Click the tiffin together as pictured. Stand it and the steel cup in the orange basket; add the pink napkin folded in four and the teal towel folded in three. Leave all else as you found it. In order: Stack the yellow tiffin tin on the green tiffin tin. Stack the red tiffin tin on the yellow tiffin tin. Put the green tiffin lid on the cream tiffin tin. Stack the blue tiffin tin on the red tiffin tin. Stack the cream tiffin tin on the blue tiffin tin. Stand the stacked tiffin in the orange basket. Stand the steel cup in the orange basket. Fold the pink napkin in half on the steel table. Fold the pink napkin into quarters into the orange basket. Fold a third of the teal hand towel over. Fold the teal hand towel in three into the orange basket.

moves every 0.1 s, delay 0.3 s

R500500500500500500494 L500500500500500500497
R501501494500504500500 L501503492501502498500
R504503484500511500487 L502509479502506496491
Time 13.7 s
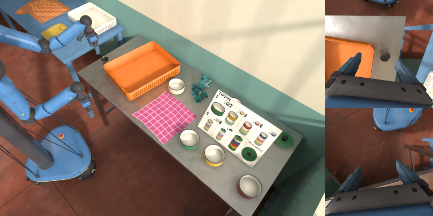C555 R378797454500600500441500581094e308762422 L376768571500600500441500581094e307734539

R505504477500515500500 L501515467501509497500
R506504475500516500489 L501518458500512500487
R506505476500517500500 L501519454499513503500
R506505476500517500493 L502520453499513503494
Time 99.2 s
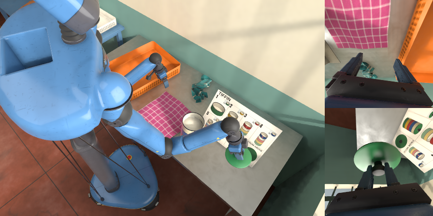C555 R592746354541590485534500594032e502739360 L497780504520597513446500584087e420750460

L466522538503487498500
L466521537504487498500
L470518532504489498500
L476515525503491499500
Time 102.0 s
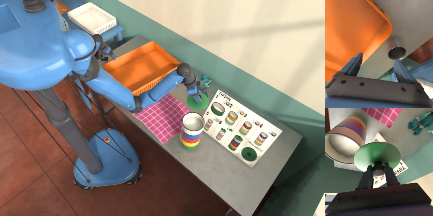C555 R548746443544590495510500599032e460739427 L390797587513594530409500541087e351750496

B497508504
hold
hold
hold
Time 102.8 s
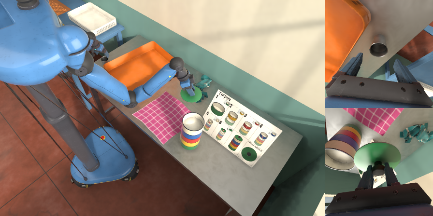C555 R543746451543590497507500600032e455739434 L380797591512594531408499538087e344750499

hold
hold
R501501485
R501502470
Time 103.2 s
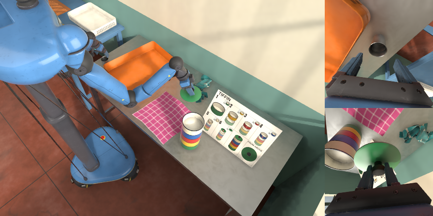C555 R542746451544590497507500600032e455739434 L380797592512594530408500538087e344750500

R501503460
R502503454
R502504452
R502504453
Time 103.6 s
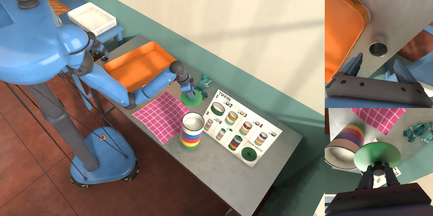C555 R543747440544590497507500600032e454740429 L380797591512594530408500538087e344750500

R502504456
R502505461
R501508474
R500510487
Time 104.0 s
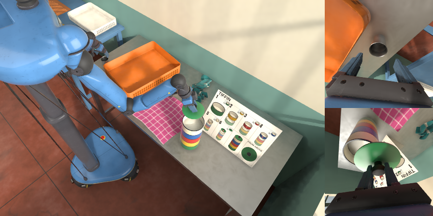C555 R544749419544590497507500600032e453741421 L380797591512594531408500538087e344750500

R500511496
R500511499
R499509500
R499506500
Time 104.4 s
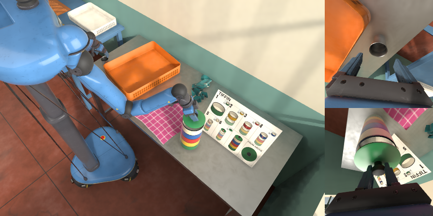C555 R545753411544590497507500600032e451742418 L380797591512594531408500538087e344750500

R500505500
R500505500
hold
hold
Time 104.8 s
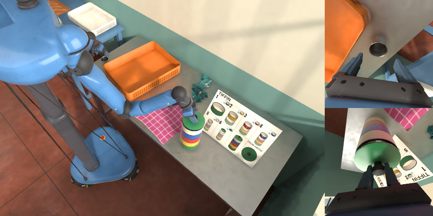C555 R545757411544590497507500600032e449743418 L380797591512594530408500538087e344750500

hold
R500500500
R500500500500500500514
hold
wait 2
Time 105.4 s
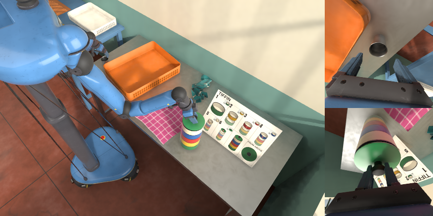C555 R545758411543590497507500600032e449743418 L380797591512594531408500538087e344750500

R500500500
R500502500
R500505500
hold
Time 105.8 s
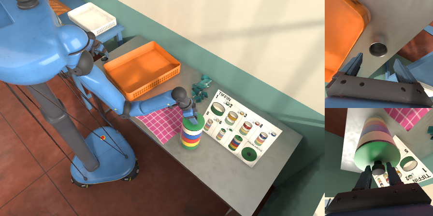C555 R545758411543590497507500600046e449743418 L380797591512594531408500538087e344750500

hold
hold
hold
R499500500
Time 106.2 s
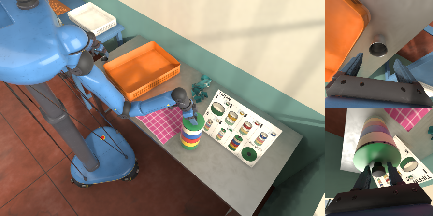C555 R545759411543590497507500600046e448743418 L380797591512594531408500538087e344750500

R499503500
R500505500
R500508500
R500510500500500500500
R500512500
R501512500
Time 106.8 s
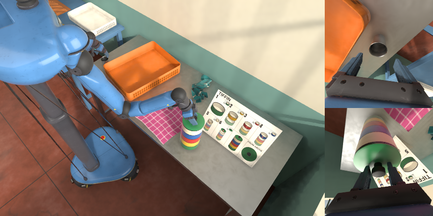C555 R545759411544590497507500600046e448743418 L380797591512594531408500538087e344750500

R501513500
hold
hold
R502506500500500501500
R501508500501500502500
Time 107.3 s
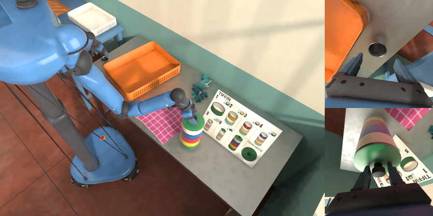C555 R544760412546589496507500600046e447743418 L379797591513594530408500538087e344750500

hold
R500506500
R501504500
R501502500500500501460
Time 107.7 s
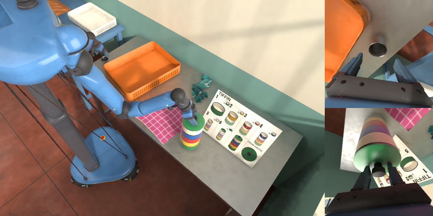C555 R544760411545589497507500600046e447743418 L380797591512594530408500538087e344750500

R501502500500500502460
R501502500501500502460
R500502500501500502500
R500502500500500501466
hold
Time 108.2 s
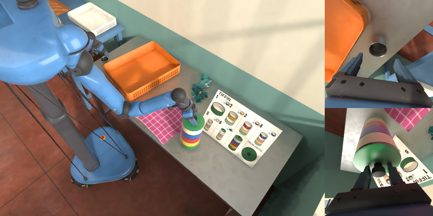C555 R545760411543590497507500600040e449743418 L380797591512594531408500538087e344750500

hold
hold
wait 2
R500496500500500499500
R500490500
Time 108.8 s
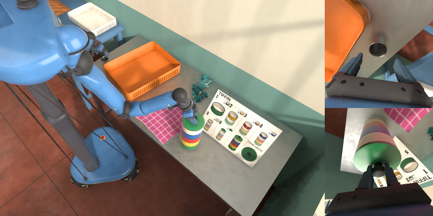C555 R545760411542591497507500600032e449743418 L380797591512594531408500538087e344750500

R500478501
R498470504
R494472519500497498500
R491479535500493498500
R488485546500491500500
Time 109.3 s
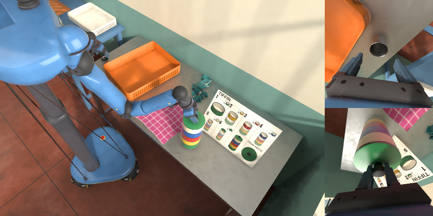C555 R545754412542591497508500600032e450742418 L381797591512594531408499538087e344750500

R488488550500490500500
R488490551500490499500
R488490551500490500500
R487489550500490500500
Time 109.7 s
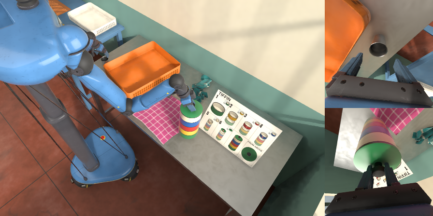C555 R540746431543590502495500600032e451742424 L380797591512594531408499538087e344750500

R487489551501490499500
R487490551501490500500
R487489551500490500500
R488489551500490500500
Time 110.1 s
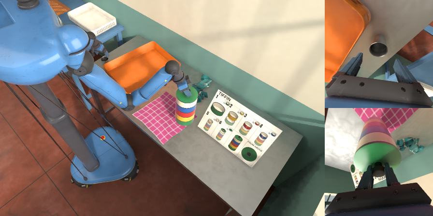C555 R535743453543590509480500598032e451741432 L380797591512594531408499538087e344750500

R488489551501490499500
R487489550501490499500
R487489550500490500500
R487489549500491500500
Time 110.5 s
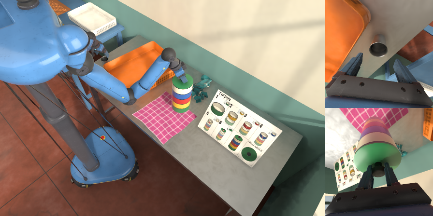C555 R530739476541590515465500594032e452739440 L380797591512594531408499538087e344750500

R487489550501491500500
R487489550501490500500
R487489550500490499500
R487489550500490499500
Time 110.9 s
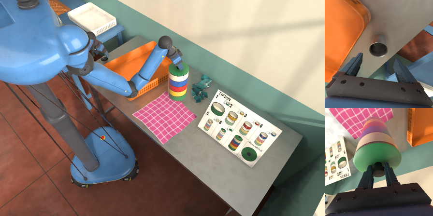C555 R526736496538590520454500589032e453736448 L380797591512594531408499538087e344750500

R486489550501490500500
R486489550501490500500
R487491549500490500500
R487493549500490500500
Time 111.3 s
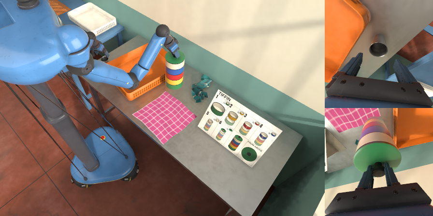C555 R520732522534590527439500579032e455729462 L380797591512594531408499538087e344750500

R487494550501490499500
R487495550501490499500
R487495550500490500500
R487495550500490500500
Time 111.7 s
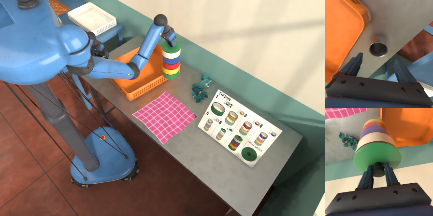C555 R515730542530590531429500570032e455723471 L380797591512594531408499538087e344750500

R487495548501490500500
R488495542501492500500
R491494533501494500500
R495495517501496499500
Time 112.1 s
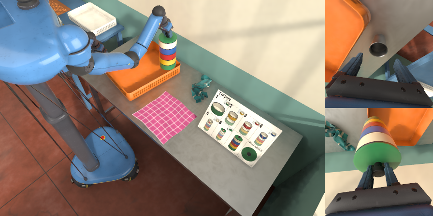C555 R509730567524590536418500557032e454709485 L380797592512594530408499538087e344750500

R499496503
R500497497500500500500
hold
hold
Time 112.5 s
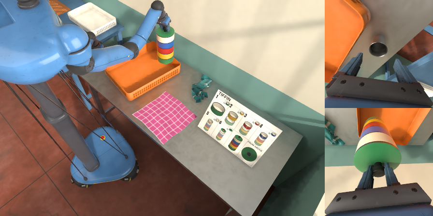C555 R506729577523590538414500552032e454703490 L380797592512594530408500538087e344750500

hold
hold
hold
hold
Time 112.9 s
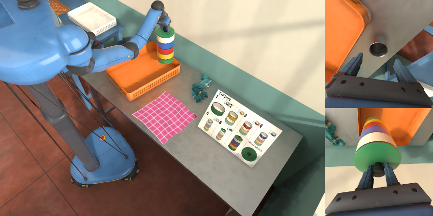C555 R506729577522590537415500552032e454702490 L380797591512594530408500538087e344750500

R499510499
R499524498
R498533498
R499533499
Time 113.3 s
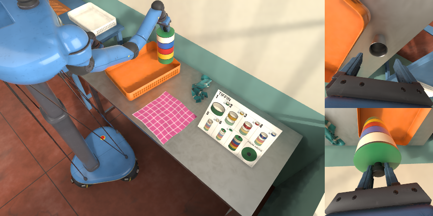C555 R506731577522590538415500552032e454703489 L380797591512594530408500538087e344750500

R498533498
R498530498
R498523498
R499514499
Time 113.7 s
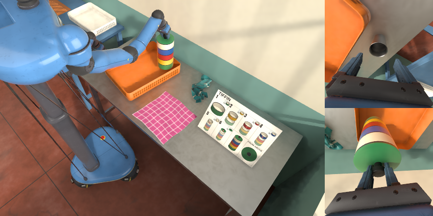C555 R506746577522590538415500552032e453707487 L380797592512594530408500538087e344750500

R499509499
R499506499
R499503499
hold
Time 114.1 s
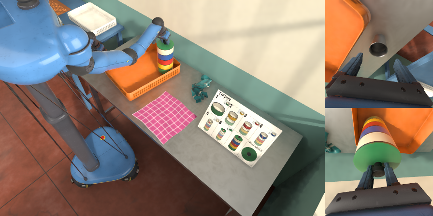C555 R506757576522590538415500552032e452710486 L380797591512594530408500538087e344750500

hold
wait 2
R498496498
R498495498
hold
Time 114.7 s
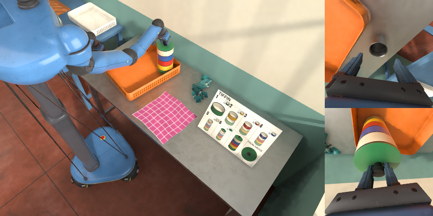C555 R506758576522590537415500552032e452710486 L380797591512594530408500538087e344750500

hold
hold
R499498499 L502511503501500499500
L505523507
R499499499500499499500 L504529506501499499500
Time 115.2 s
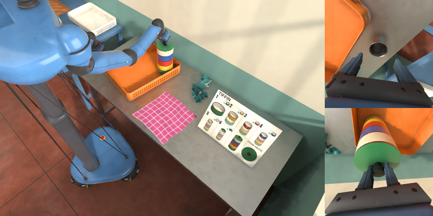C555 R506758576522590537415500552032e451710485 L380797591512594530408500538087e344750500

R500499500 L502530502
L500526499
R499500499500500500528 L499519499500500500467
L499511499
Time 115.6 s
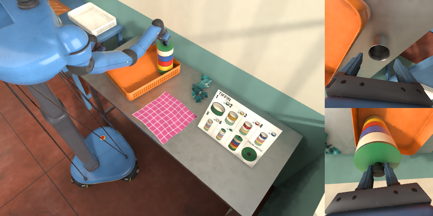C555 R506758576523590538414500551032e451711485 L382807594513594532407500538087e344750501

L500505499
L500501500
hold
hold
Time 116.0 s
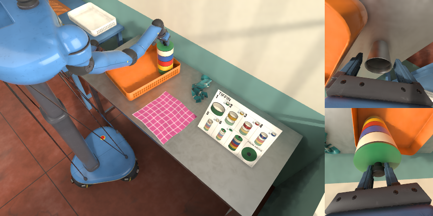C555 R506758576523590538414500551034e451710486 L382815594513594531407500538078e344750502

hold
R500498499
R500494499
R499487498
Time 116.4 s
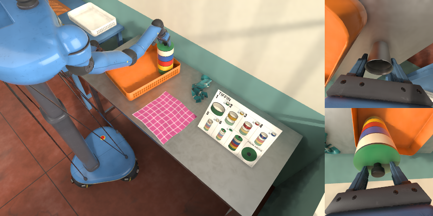C555 R506758576523590538414500551060e451711485 L382815594513594532407500538062e344750502

R498480497
R498475497
R498472497
R498473496
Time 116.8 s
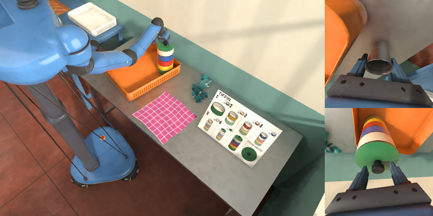C555 R505754576523590538414500551060e451711485 L382815594513594532407500538062e344750502

R498478497
R499487498
hold
hold
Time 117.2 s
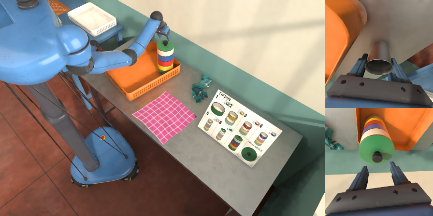C555 R504742574523590538414500551060e452710486 L382815594513594532407500538062e344750502

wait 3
R500500500 L500500499
R500501500 L501500499
hold
hold
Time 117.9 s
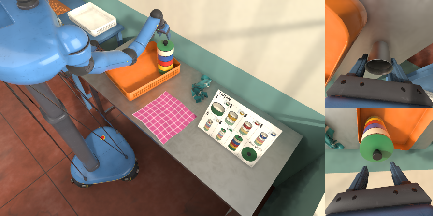C555 R504741574523590538414500551060e452710486 L382815594513594532407500538062e344750502

hold
R503500486500500500493 L500486500
R507500470500500500485 L500472500500501500500
R510500459 L504465497500502500500
R510501453499499500500 L510461494500502500500
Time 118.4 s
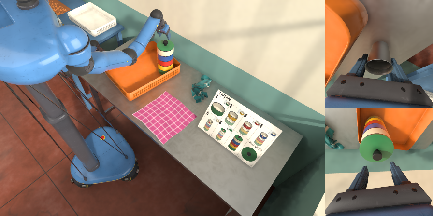C555 R504741573523590538414500551060e452712484 L382815594513594531407500538062e344750501

R510502450496495500500 L518458492500503500500
R510502450493492500500 L524458491500505500500
R510504451492491501500 L534469488500508500500
R509507451492490501500 L544481484500511500500
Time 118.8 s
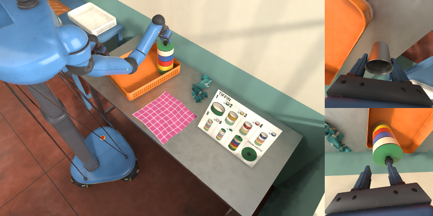C555 R509742555522590537413501550045e453722473 L385798592514594531408500540062e344750502

R506514453492489501500 L549491482500512500500
R503522455492489501500 L550497480500512500500
R500529458492490502500 L550499479499513500500
R498532460493490502500 L550499480499513499500
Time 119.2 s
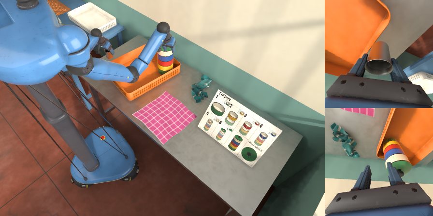C555 R513744533517594530407505536045e454728463 L402786586518594530415499552062e346750506

R497532462493490502500 L550500480500512499500
R497533462493490502500 L550500480500512500500
R497533462493490502500 L551499480500512500500
R498533462493490502500 L551499480500512499500
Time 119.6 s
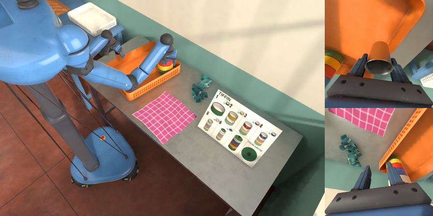C555 R512757514510597521402506520045e451735453 L424786577523594526426500567062e353750511

R498533462494489501500 L550499480500512499500
R498533462494490501500 L550499480499512500500
R498532462493490502500 L550499479499512500500
R498531463493490502500 L549499480500512499500
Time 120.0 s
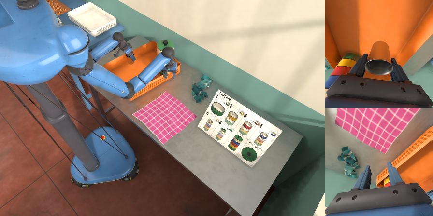C555 R511772498505599512400504504045e447740445 L446786568527594521439499580062e365748516

R498527468494492501500 L549499480500512499500
R498520476496494501500 L548498480500512500500
R499511487 L543498482500510500500
R500503496499499500500 L534499486500508499500
